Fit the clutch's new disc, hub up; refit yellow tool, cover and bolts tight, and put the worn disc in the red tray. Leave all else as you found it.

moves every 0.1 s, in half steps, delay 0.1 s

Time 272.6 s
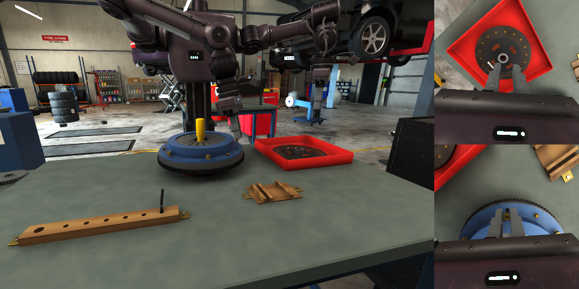C517 R515540410522597494472500404012e432441415 L586521436500600500456500410020e609439505

R500524500
R500526500
R499520502
R496516503
R496512503
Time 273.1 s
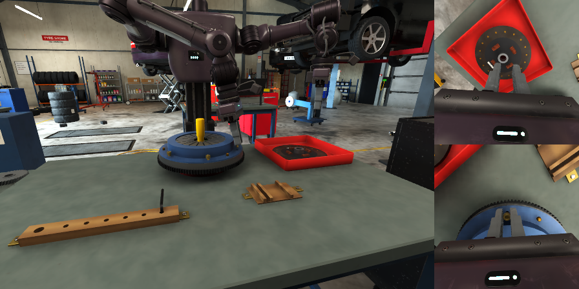C517 R516546410522597494472500404012e434444415 L586521436500600500456500410020e609439505

R497510501
R497510501
hold
hold
hold
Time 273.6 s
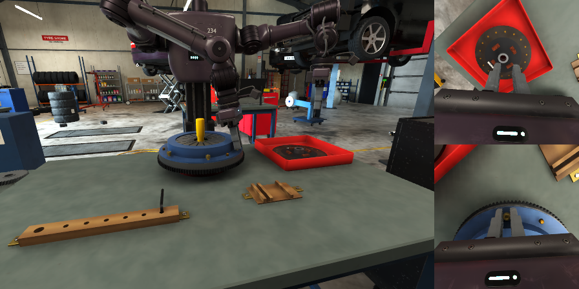C517 R516548410522597494472500404012e434446415 L586521436500600500456500410020e609439505

R499498502500500500511
hold
hold
hold
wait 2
R495496502
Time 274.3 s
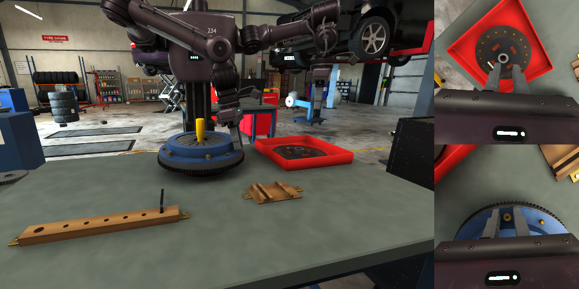C517 R516548410521597494472500404023e434446415 L586521436500600500456500410020e609439505

R495486502
R497474501
R498462504
R496454500
R481466480500510500500e486478502
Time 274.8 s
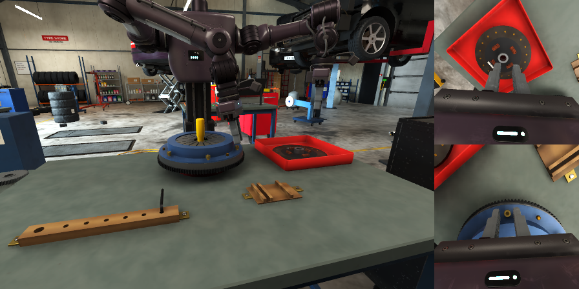C517 R516542410522597494472500404023e433443415 L586521436500600500456500410020e609439505

R463482458500522500500
R444490431500534500500
R428488410500544500500
R422488403500548500500
R421492405500548500500
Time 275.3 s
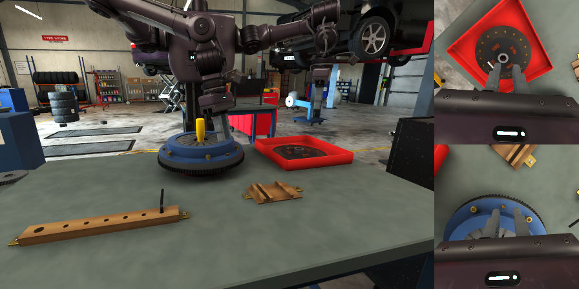C517 R502537392519597488445500417023e423440415 L586521436500600500456500410020e609439505

R422506407502548501500
R422520407505548503500
R423530410507546503500
R423534410505546504500
R424536413505546504500
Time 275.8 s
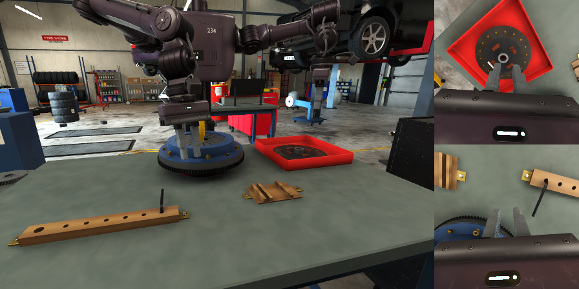C517 R481542366510598486413502450023e416444415 L586521436500600500456500410020e609439505

R431538418503544504500
R451540445501530503500
R474540475499514502500
R492524494
hold
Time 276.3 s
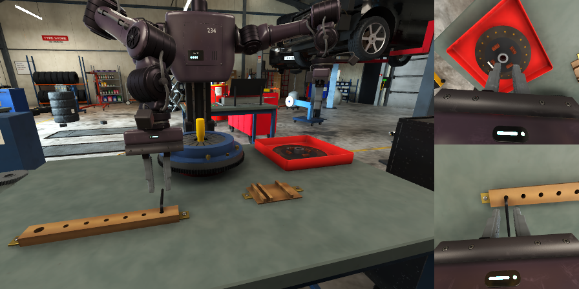C517 R468553350503599486403500476023e422453414 L586521436500600500456500410020e609439505

hold
hold
hold
R497500501
R498510499
R498526499
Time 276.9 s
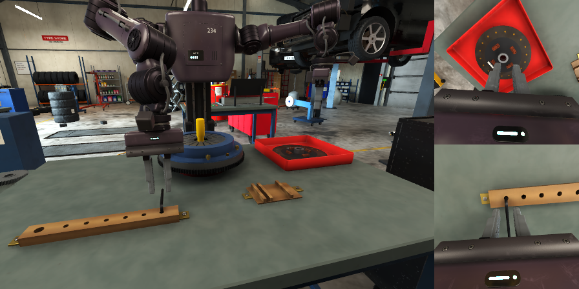C517 R468553350503599486403500476023e423454414 L586521436500600500456500410020e609439505

R499534497
R499530497
R498518499
R496506503500502500500
hold
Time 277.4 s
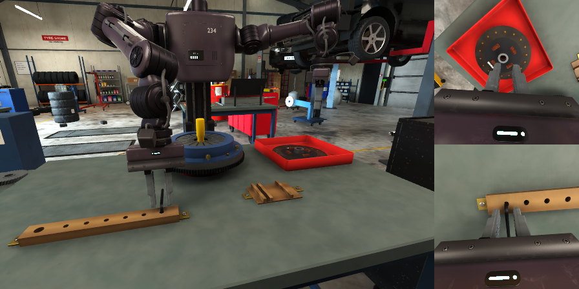C517 R469560349503599486403500476023e427459414 L586521436500600500456500410020e609439505

hold
R496498503500500500477
R497498501
hold
hold
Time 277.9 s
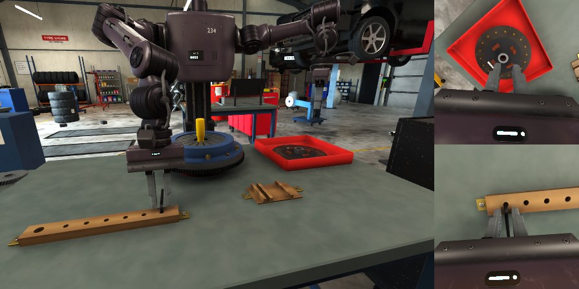C517 R469560349503599486403500477010e427459415 L586521436500600500456500410020e609439505

hold
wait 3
R497492505
R497482507
R496468509
R494458513501498498500e487472498
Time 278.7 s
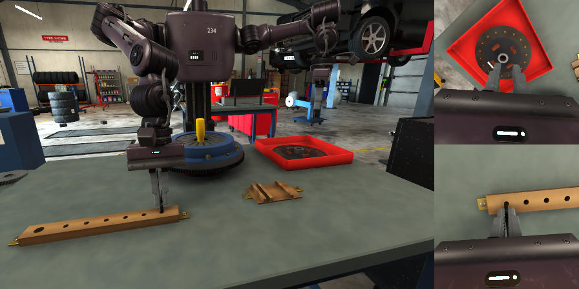C517 R469558349503599486403500477005e425457414 L586521436500600500456500410020e609439505

R490450526502492501500e479458499
R487444547505482504500e468456502
R481440577508468506500e447454508
R474438601513456506500e438450515
R470440614513452506500e440448520
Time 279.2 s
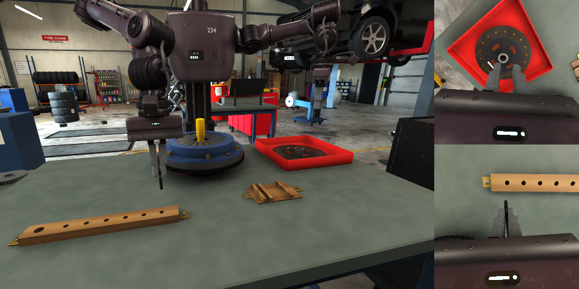C517 R466545360503599489407498463005e415446415 L586521436500600500456500410020e609439505

R470444619513450506500e444450524
R473458622511446505500
R474474625507444503500
R475488627505444503500
R475498627504444502500
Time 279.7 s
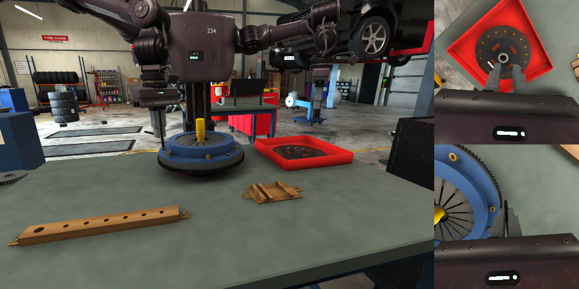C517 R458532396500600499441499420005e393434424 L586521436500600500456500410020e609439505

R475504627502442501500e460496523
R476506624503444499500e465496521
R483502596503458499500
R488502563500474500500
R492502530500486500500
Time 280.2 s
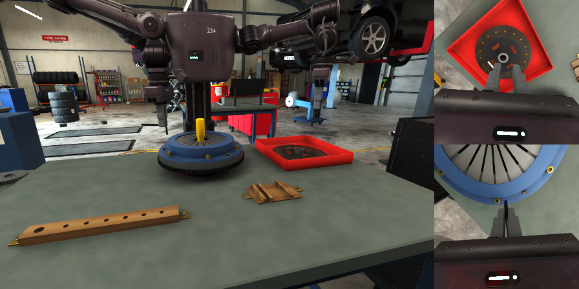C517 R453532426500600500484500401005e385433430 L586521436500600500456500410020e609439505

hold
hold
R499498502
hold
hold
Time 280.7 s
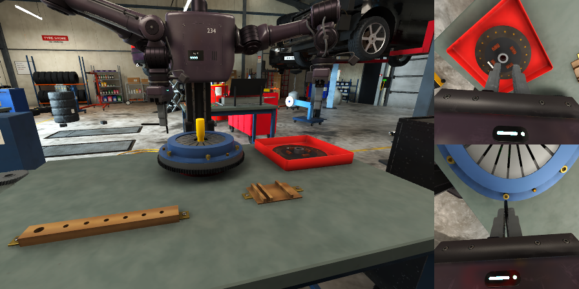C517 R452533428500600500488500401005e385434430 L586521436500600500456500410020e609439505

R499500502
R502500501
hold
R499500502
hold
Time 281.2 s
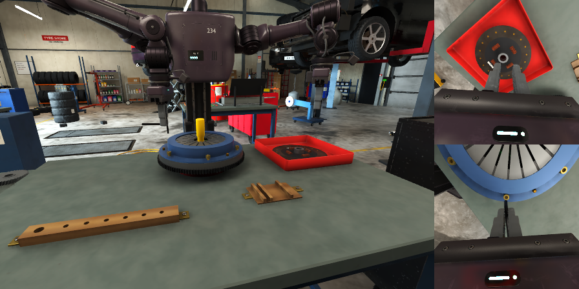C517 R453533428500600500488500401005e385434429 L586521436500600500456500410020e609439505

hold
R499516502501504521500
R502532501502508537500
R506528501501504529500
R506518501501500516500
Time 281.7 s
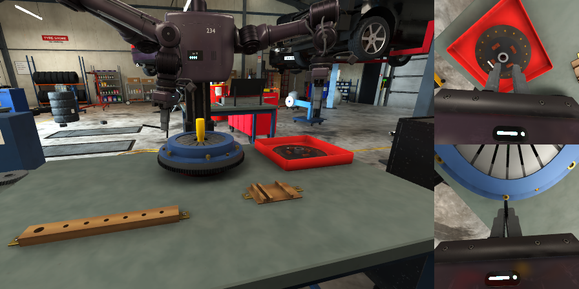C517 R453538428484599502484499401005e398433422 L586521436500600500456500410020e609439505

R498510504501500507500
R496504505
R499502502
R504502502501500498500
R500502500499496488500
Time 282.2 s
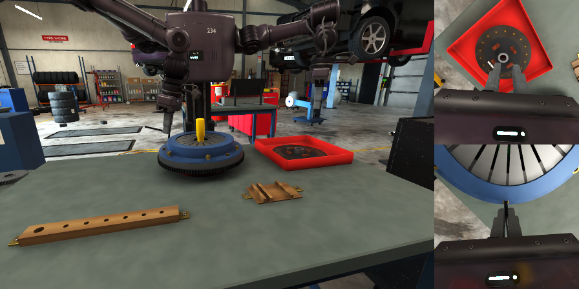C517 R454540428479598502484499401005e406434419 L586521436500600500456500410020e609439505

R497502501496494476500
R494504504495502469500
R492504503496510471500e420512537
R495500502499506484500
R496498503500498496500
